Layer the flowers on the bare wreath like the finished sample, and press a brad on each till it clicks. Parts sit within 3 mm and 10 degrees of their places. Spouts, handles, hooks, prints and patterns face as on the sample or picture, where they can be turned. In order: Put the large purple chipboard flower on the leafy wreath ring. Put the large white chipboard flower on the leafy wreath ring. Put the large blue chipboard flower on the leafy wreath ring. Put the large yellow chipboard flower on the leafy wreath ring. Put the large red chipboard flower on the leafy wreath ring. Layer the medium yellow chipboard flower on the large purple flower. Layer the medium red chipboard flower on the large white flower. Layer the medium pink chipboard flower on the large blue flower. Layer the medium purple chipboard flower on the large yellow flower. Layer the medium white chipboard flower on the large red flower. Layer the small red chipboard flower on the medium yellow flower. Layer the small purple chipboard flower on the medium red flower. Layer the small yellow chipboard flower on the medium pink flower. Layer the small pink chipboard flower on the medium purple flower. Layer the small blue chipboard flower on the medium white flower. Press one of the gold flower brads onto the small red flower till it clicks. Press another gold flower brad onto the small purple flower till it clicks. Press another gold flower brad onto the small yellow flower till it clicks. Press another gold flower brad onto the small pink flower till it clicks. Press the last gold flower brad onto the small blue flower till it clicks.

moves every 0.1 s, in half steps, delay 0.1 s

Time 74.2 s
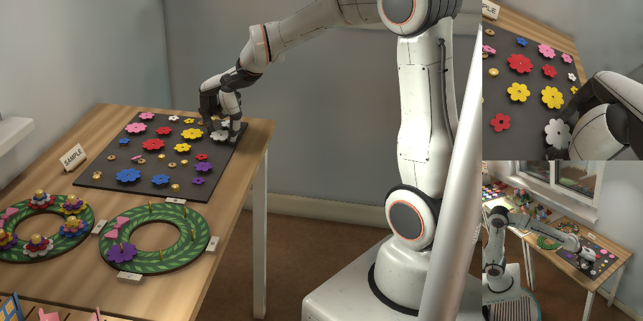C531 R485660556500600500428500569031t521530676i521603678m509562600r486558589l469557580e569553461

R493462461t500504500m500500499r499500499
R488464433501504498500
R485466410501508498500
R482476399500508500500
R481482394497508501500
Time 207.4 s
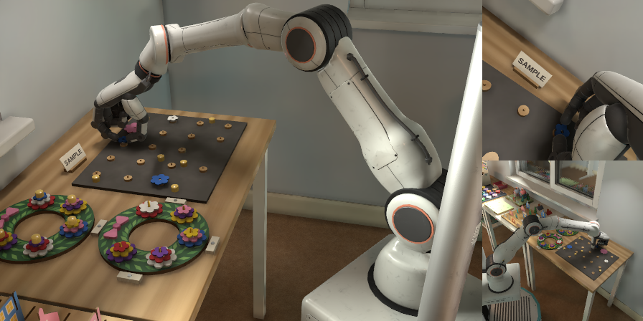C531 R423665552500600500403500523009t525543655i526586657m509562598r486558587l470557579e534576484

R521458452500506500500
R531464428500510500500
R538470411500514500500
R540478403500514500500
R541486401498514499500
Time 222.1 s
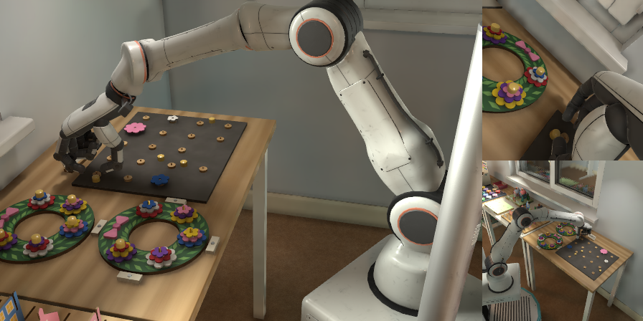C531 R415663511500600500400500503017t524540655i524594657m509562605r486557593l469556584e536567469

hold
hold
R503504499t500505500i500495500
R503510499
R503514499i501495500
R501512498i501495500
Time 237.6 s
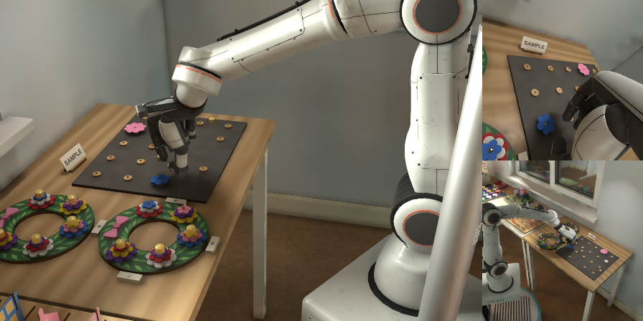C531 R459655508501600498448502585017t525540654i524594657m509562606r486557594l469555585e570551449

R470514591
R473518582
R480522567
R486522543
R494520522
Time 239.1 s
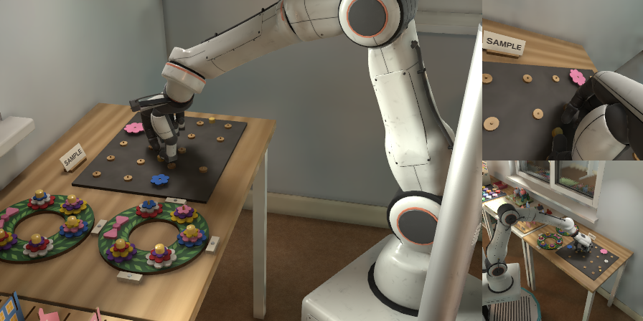C531 R451665534500600500448500585010t525544654i525588656m509562606r486557594l469555585e553557460

Rt500503500i501495500
R503498499t500503500
Rt500504500i500495500
Rt500504500i500495500
Rt500504500i500495500
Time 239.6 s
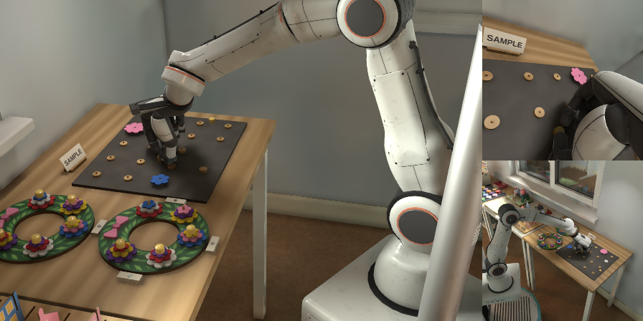C531 R451666534501600500448500585003t525548654i526582657m509562606r486557594l469555585e553557461

R500496500t500499500i500499500
R501494498t500502498i500497498m500500499r500500498l501500499
R503488499t500505497i501495496m500499495r500500496l501501496
R505478496t501507497i502493496r500500496
R508466486i501494497m500500495r500500496l501501496
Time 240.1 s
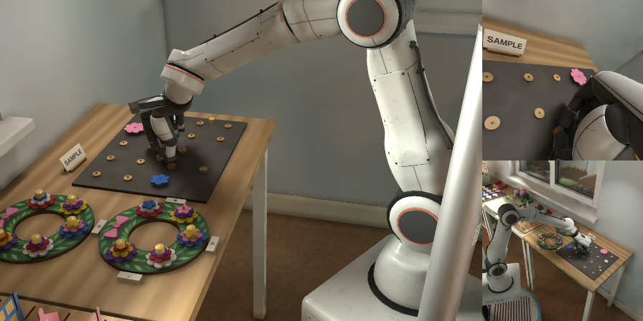C531 R451665533500600500448500585001t524549654i526579657m509562604r486557592l470555583e553557460

R512458468500498500500t501508497i501493497m500500495r500500496l501501496
R522456443500494500500r500500496
R529460422500490500500m500500496r500501496l500501497
R535468409500490500500m500500496r500501496l500501497
R536478403498490499500
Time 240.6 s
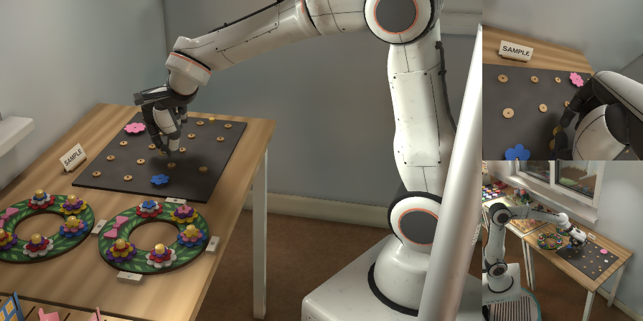C531 R455655522500600501444499583000t524549655i526580657m509561596r486557586l470557577e564553453

R538486399498488499500m500500496r499501496l500501497
R536492398497488498500
R537498401497488498500m500501497r499501497l500501498
R536502403497488498500
R533508412496490500500m500502498r500502499l500501499
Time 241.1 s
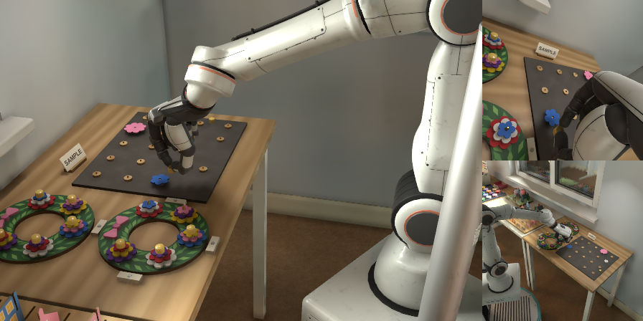C531 R464652495500600502436499577000t524549655i526580657m509562591r486558581l469559573e582551444

R527514426497492498500
R519518448
R512518468497496498500
R505510487
hold
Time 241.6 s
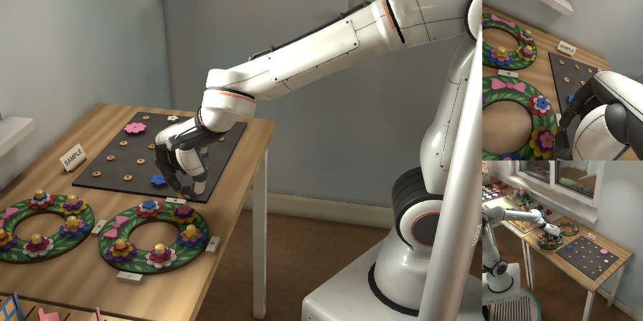C531 R470655478500600501432499573001t524549655i526580657m509564589r486560580l469560572e591551443

hold
R502500501
hold
R504506498
R505510496
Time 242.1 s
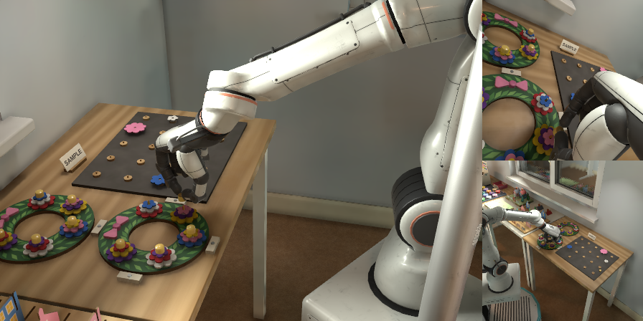C531 R470656477500600500431500573001t524549655i526580657m509564589r486560580l469560572e591551443

R504512498
R501510498
R501512498
R502514501
R502514501
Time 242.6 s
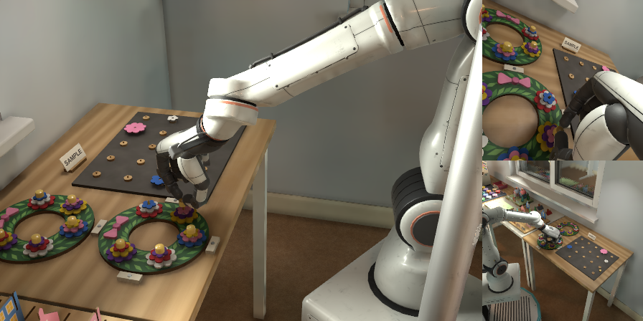C531 R470659476500600500431500573001t524549655i526580657m509564589r486560580l469560572e590551443

R502510501
R502510501
R502512501
R502516501
R502518501
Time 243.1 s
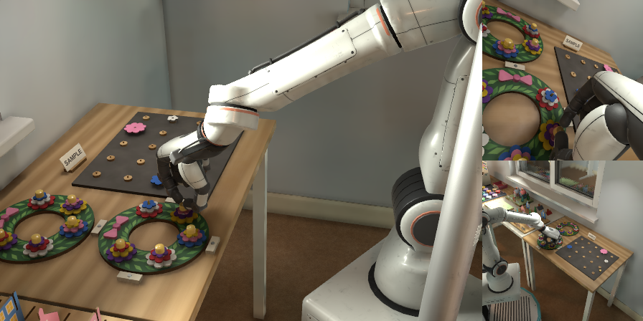C531 R470661477500600500431500573001t524549654i526579657m509564589r486560580l469560572e589551443

R503518499
R503518499
hold
hold
R503510499t501504499i501496499
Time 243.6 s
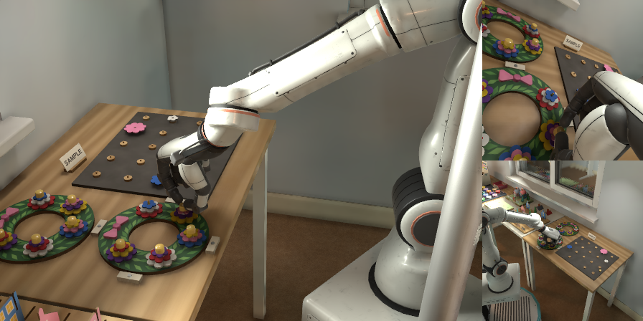C531 R470661477500600500431500573002t523548654i526579656m509564589r486560580l469560572e589551443

R503504499t501500500i500499500
R503500499t500499500i500501500
R503498499t500498500i500502500
Rt500497500i500503500
R502494501t500496500i500503500
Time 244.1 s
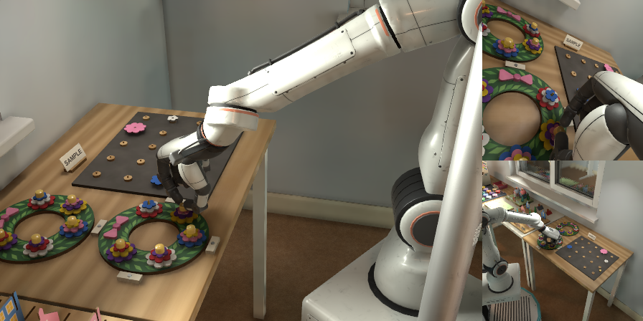C531 R470661476500600500431500573003t524547654i526580656m509564589r486560580l469560572e589551443

R501488503t500491501i498511500m500498507r500497504l500500503
R501482510t500493500i498511500m500497510r500498509l501497507
R503480527t500497500m500499512r500500507l502495506
R505480547m500500509r500499504l501497506
R507482571m499501506r500500503l500500504
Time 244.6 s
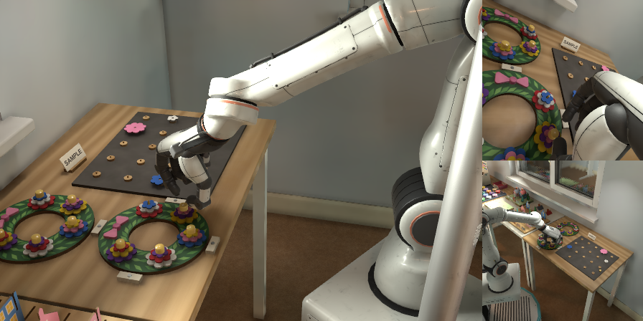C531 R471658479500600500431500573017t524539654i524593656m509561599r486558587l470557579e590551443

R508486590i500500501l500501504
R508488602m500500502r500500503l500500503
R509492605r500500503
R509492607m500500501r500500503l501499501
R510496606r500500502
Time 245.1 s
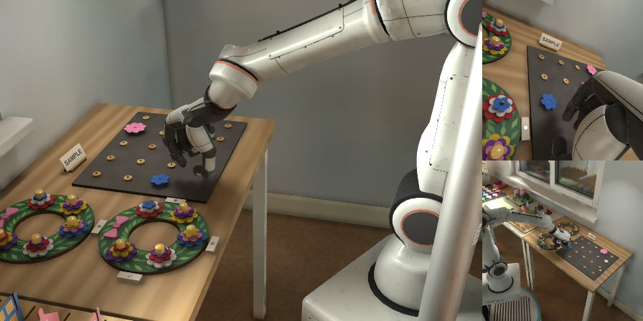C531 R472655503500600499431501572016t524540654i524594657m509561605r486558592l469556584e586551442

R509496607
R509498605
R510500606
R510502606
R509502605
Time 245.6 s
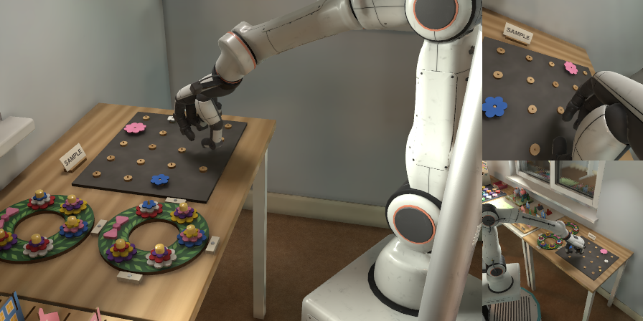C531 R475654531500600498431501572016t524540654i524593657m509561605r486558593l470555584e575551450

R509504607
R510506603
R509508605
R508510602
R509514600
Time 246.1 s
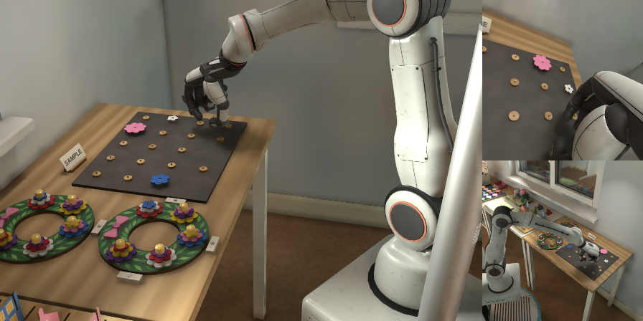C531 R477656560500600499431501572016t524540654i524593657m509561605r486558593l470555584e564555465

R509518588
R507520571
R504520549
R501520526
R501512510
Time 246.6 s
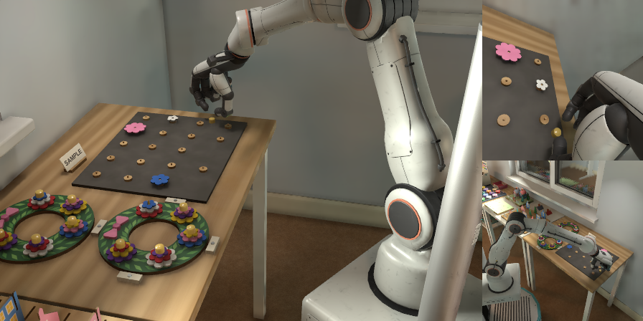C531 R479661582500600498431501573016t524540654i524593657m509561605r486558593l470555584e558561480

hold
hold
hold
hold
hold
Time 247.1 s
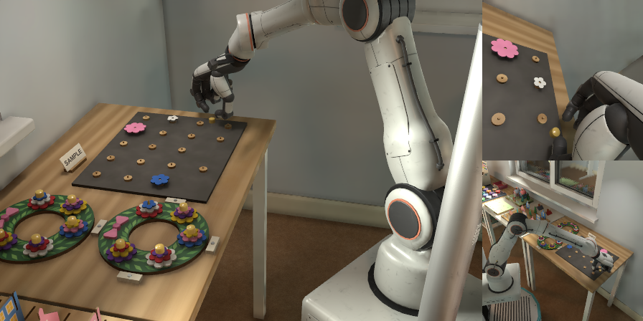C531 R479663583500600500431500573016t524540654i524593657m509561605r486558593l470555584e558562481

R498506499t501505501i501494500
R497512498
R498516499
R500512500t500502500i500494500
hold
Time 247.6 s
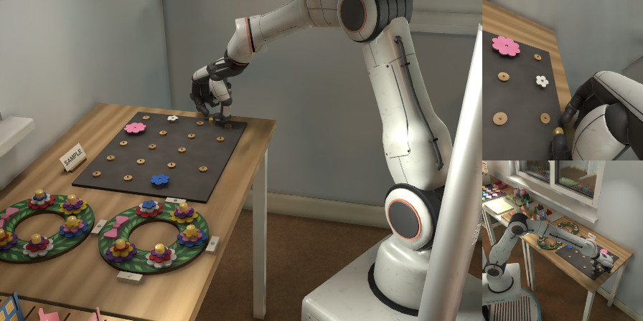C531 R478666583500600499431500573009t524545655i525588657m509561605r486558593l470555584e557563482

Rt500502500i500494500
Rt500503500i501494500
Rt500504499i501494499
Rt500504499i501494499
Rt500504500i500494500
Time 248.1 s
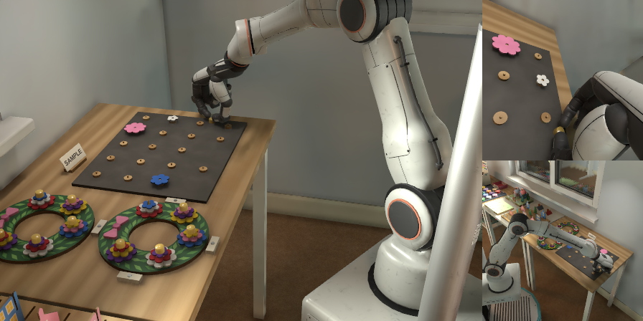C531 R478666583500600500431500573001t524548655i526580657m509561605r486558593l470555584e557563482

Rt500501499i500498499
R501496498t501504498i501495497m500500497r500500497l500501498
R501490498t501507496i501493495m500500495r500500496l501500496
R500480496r500500496l501501496
R498470480t501510496i502492496m500500495r500500496l501501496
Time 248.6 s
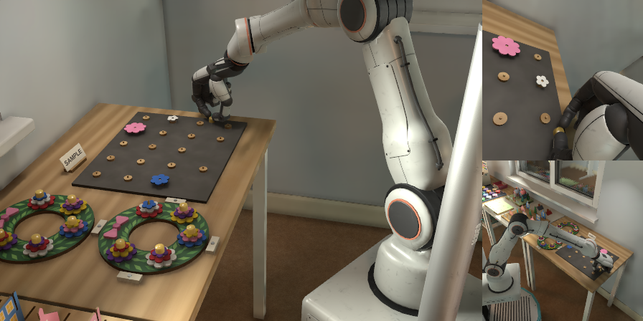C531 R478665583500600500431500573001t524548655i526579657m509562601r486557590l470556582e557563482

R492464463m500500496r500500496l501501496
R485464438m500500496r499501496
R480468419t501509496m500500496r499501496l500501497
R477472405501498498500m500500496r499501496l500500497
R477478401m500500496r500501496l500501497
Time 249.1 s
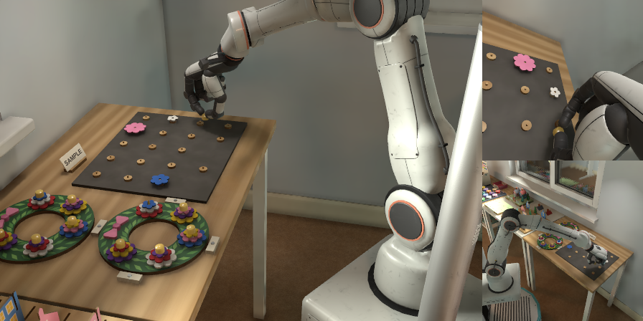C531 R474656568500600500431499573001t524548655i527579657m509562595r486558584l470558576e560558472

R476484398498498499500m500501496r500501497l500501497
R476486398
R474488397497498501500m500502498r500502498l500501498
R474490397
R475492400498498499500
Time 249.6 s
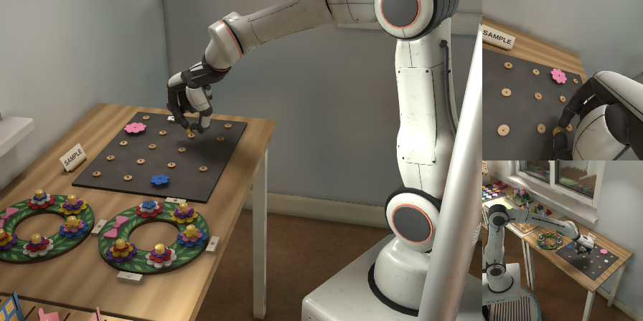C531 R467652541500600501430499572001t524548655i527579657m509563590r486560580l469559572e567553457

R475494400498496499500
R476496398
R477498401
R476500398497498501500
R476502398
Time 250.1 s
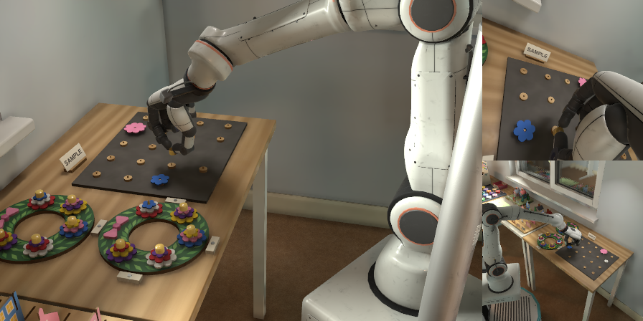C531 R460651514500600501429499571002t524548655i527579657m509564590r486560580l469559572e573551449

R475504400497498501500
R476506403
R477508412498498499500
R482510424
R489514447497498501500
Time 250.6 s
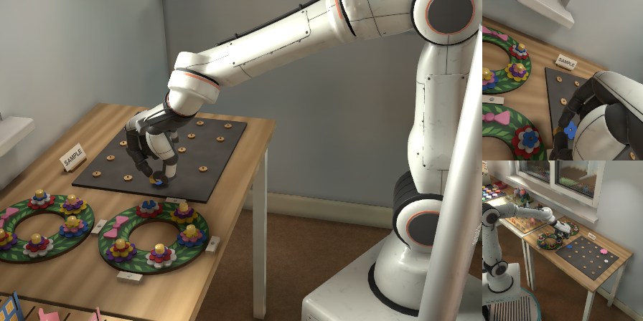C531 R453653488500600501428499570002t524548655i527579657m509564590r486560580l469559572e575551446

R493512468
R498508487
R501502498
R502500501
hold
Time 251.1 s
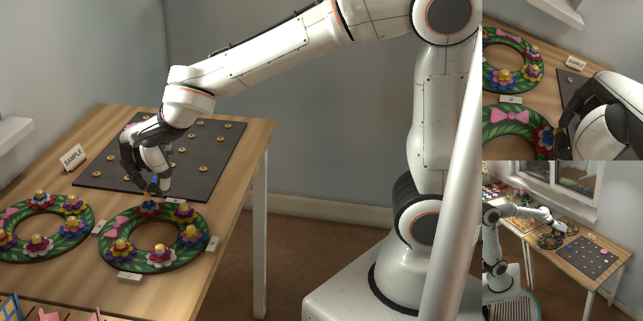C531 R452655482500600501428499569002t524548655i527579657m509564590r486560580l469559572e573551446

R502500501
R501504498
R502510497
R502512497
R501510498t502509496m500500499r499501499
R500510500
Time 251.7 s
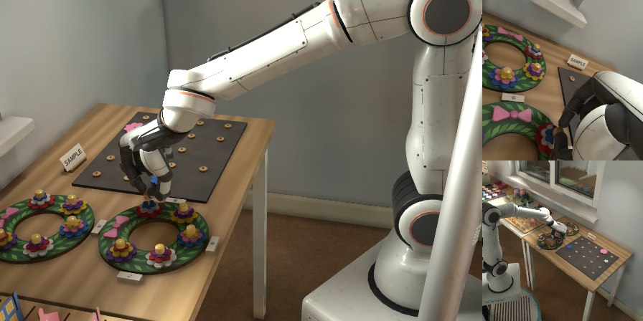C531 R452658481500600500428500569002t524548655i527579657m509564590r486560580l469559572e573551446

R502512501
R502512501
R502510501
R502510501
R503512499
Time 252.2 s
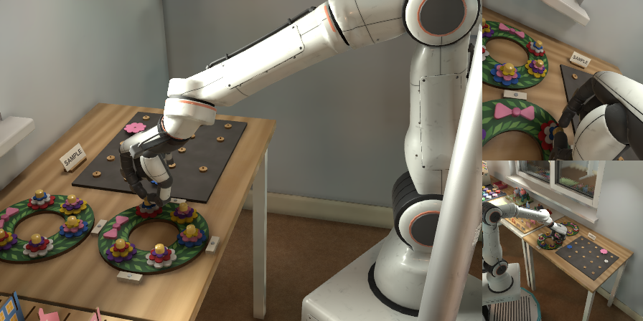C531 R451661481500600500428500569002t525548655i527579657m509564589r486561579l469559572e571551446

R503516499
R502518501
hold
R503518499
hold
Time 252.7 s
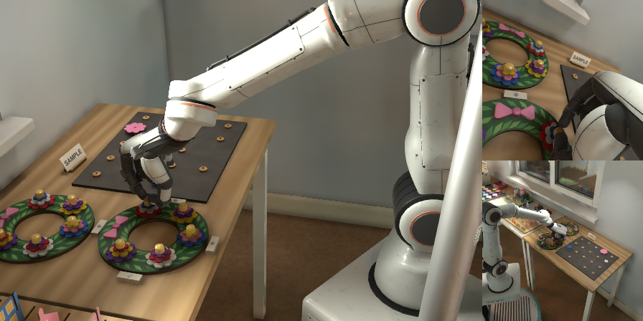C531 R451661482499600500428499569002t524548654i527578657m509564589r486561579l469559572e571551446

hold
R503510499t500505499i500495498
R503504499t501500500i500499500
R503500499t500499500i500501500
R504498500t500498500i500502500
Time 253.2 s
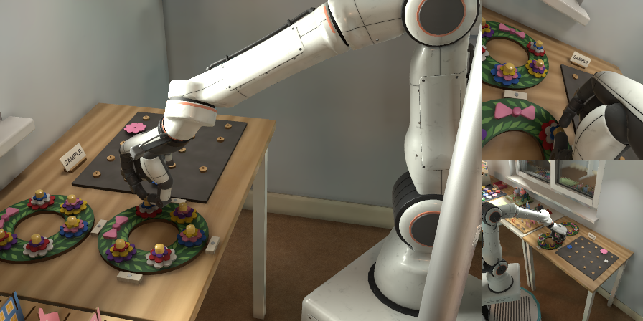C531 R451661481499600500428499569002t524548654i526579657m509564589r486561579l469559572e571551446

R503496499t500497500i500503500
R502494501t500496500i500503500
R502488501t500492501i499511500m500499506r500498505l501498505
R502478501t499488501i497516499m500499508l500498504
R501462505t496485508i497519502m500499508r500498510l501497508
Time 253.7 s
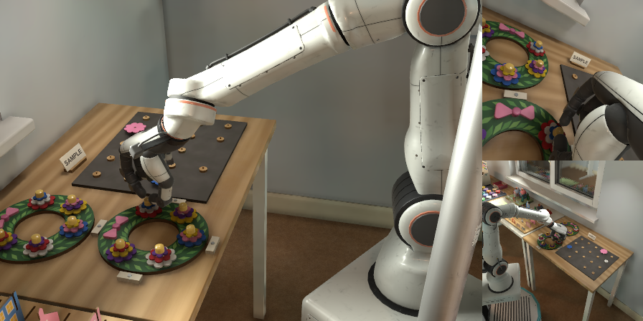C531 R451660481500600500428500569010t524543655i527584657m509563590r486560580l469559573e571551446

R502446513t496486515i496516510m500500509r500498507l501499504
R503432534t495491512m500500508r500500505
R505428559t498497504m500499506r500500503l501500502
R505428575t499501498r500500503
R505436579m500500501r500500503l500500502
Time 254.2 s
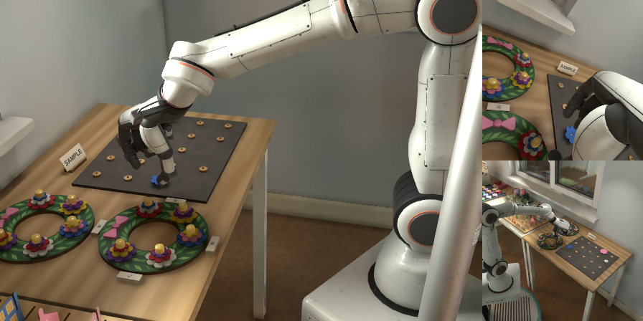C531 R452645489500600500428500569038t519525669i522607666m509562604r486558590l470556580e576551446

R504446576t502500498m500500501r500499502l500500503
R505454568
R503466546
R502476529t501500500
R503488515
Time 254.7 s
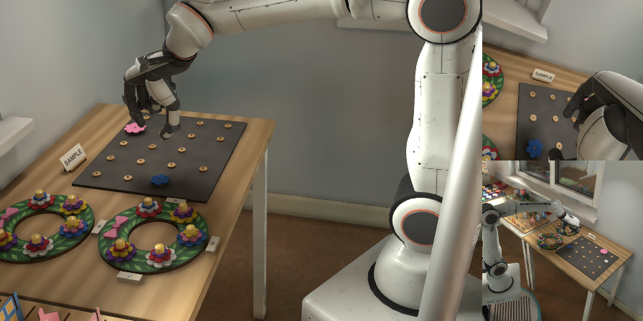C531 R452632507500600499428500569037t521526665i522607667m509562606r486557593l469556584e574551447

hold
hold
hold
hold
hold
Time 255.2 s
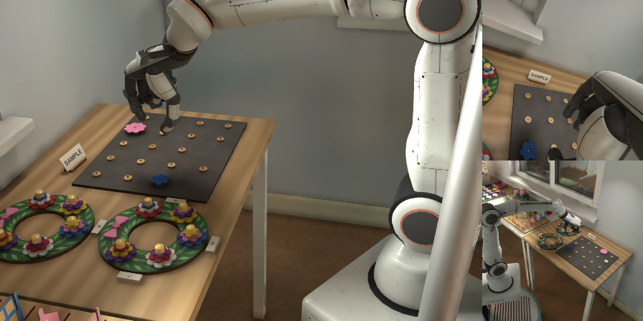C531 R452630509500600500428500569037t521526666i522607667m509562606r486557593l469556584e574551448

hold
hold
hold
hold
hold
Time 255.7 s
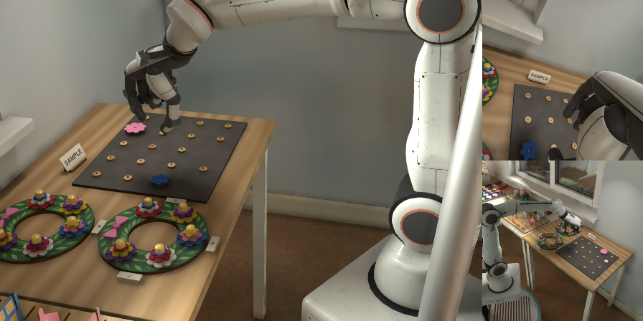C531 R452630509500600500428500569037t521526666i522607667m509562606r486557593l469556584e574551448

hold
hold
hold
hold
hold
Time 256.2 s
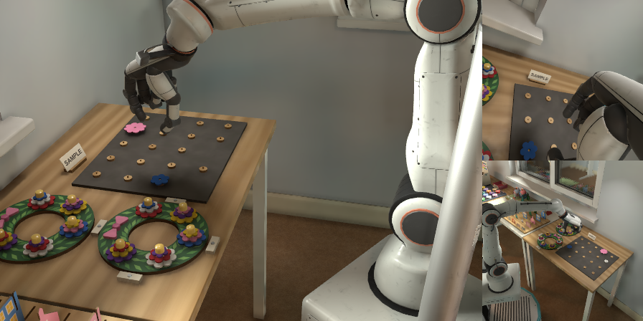C531 R452630509500600500428500569037t521526666i522607667m509562606r486557593l469556584e574551448

done
